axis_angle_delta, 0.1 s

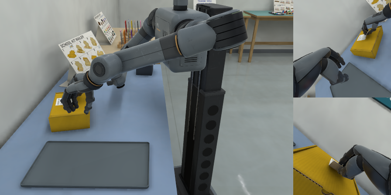R 548 -40 961, 56 -2 -83, 83 1 56, 2, tips 17 36 123, 24 54 124, 6 54 125, -13 50 119. L 511 272 1046, 11 -9 -99, -80 59 -14, 30, tips 17 -23 124, 26 -70 125, 6 -70 125, -15 -71 121. Base. Camera 467 1083 1470, -21 -87 -44, -97 24 0

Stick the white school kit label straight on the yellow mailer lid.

right position: 0.4 0.0 -0.3; rotation: -0.01 1.00 0.00 11.7; gripper: 2.8; thumb: 0.0 -1.7 0.0; index: 0.1 1.3 0.0; middle: 0.0 1.4 0.0; ring: -0.2 1.8 0.1
left position: 0.0 0.0 0.0; gripper: 3.0; thumb: 0.0 0.0 0.0; index: 0.0 0.0 0.0; middle: 0.0 0.0 0.0; ring: 0.0 0.0 0.0
base: 0.0 0.0 0.0
